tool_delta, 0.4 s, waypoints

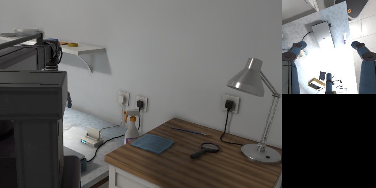R -364 440 1223, 0 100 0, -99 0 -13, 131, tips 0 -73 147, 64 37 147, -64 37 147. Camera 757, 2 29 96, 100 -6 0

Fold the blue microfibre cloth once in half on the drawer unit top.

R498418500500500554472t500511500i485492500m515492500
